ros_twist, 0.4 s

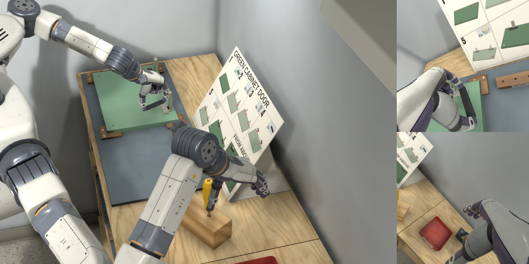R 435 -448 346, 0 0 -100, 100 0 0, 96, tips 15 -12 123, 21 106 124, 4 106 125, -13 107 122, -28 104 102. L 599 254 110, 2 0 -100, -99 -12 -2, 43, tips 15 -7 124, 15 -84 125, 6 -45 63, -10 -42 56, -22 -42 51. Base. Camera -156 -1297 1328, 40 68 -61, 86 -51 0

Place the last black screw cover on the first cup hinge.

right_twist: {linear: {x: 0.000, y: 0.000, z: 0.000}, angular: {x: 0.00, y: 0.00, z: 0.00}}
right_gripper: {position: 0.096}
right_thumb: {thumb_x: 0.000, thumb_y: 0.000, thumb_z: 0.000}
right_index: {index_x: 0.000, index_y: 0.000, index_z: 0.000}
right_middle: {middle_x: 0.000, middle_y: 0.000, middle_z: 0.000}
right_ring: {ring_x: 0.000, ring_y: 0.000, ring_z: 0.000}
right_little: {little_x: 0.000, little_y: 0.000, little_z: 0.000}
left_twist: {linear: {x: 0.056, y: 0.093, z: -0.017}, angular: {x: 0.01, y: 0.00, z: 1.23}}
left_gripper: {position: 0.028}
left_thumb: {thumb_x: 0.003, thumb_y: 0.000, thumb_z: -0.002}
left_index: {index_x: 0.000, index_y: 0.000, index_z: 0.000}
left_middle: {middle_x: 0.000, middle_y: 0.000, middle_z: 0.000}
left_ring: {ring_x: 0.000, ring_y: 0.000, ring_z: 0.000}
left_little: {little_x: 0.000, little_y: 0.000, little_z: 0.000}
cmd_vel: {linear: {x: 0.000, y: 0.000}, angular: {z: 0.000}}
